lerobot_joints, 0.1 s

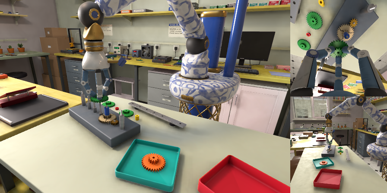R joints 10 41 -10 80 8 59 -20, 580 -157 122, 0 1 -100, 100 -4 0, 21, tips 0 -20 147, 16 10 146, -15 8 146. Torso joints 567. Camera 945 296 327, -77 -53 -36, -57 82 1
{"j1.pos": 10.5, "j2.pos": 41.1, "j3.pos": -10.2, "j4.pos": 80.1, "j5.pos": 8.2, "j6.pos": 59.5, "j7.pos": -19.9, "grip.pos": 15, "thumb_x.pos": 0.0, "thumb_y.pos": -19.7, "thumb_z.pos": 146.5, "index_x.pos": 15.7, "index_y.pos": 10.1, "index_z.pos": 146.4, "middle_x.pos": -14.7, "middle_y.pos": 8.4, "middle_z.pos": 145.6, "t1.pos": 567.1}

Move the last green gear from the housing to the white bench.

{"j1.pos": 9.6, "j2.pos": 38.6, "j3.pos": -10.4, "j4.pos": 80.7, "j5.pos": 7.7, "j6.pos": 61.5, "j7.pos": -19.1, "grip.pos": 4, "thumb_x.pos": 0.0, "thumb_y.pos": -8.7, "thumb_z.pos": 142.0, "index_x.pos": 3.7, "index_y.pos": -1.0, "index_z.pos": 139.4, "middle_x.pos": -3.8, "middle_y.pos": 2.6, "middle_z.pos": 139.8, "t1.pos": 567.1}
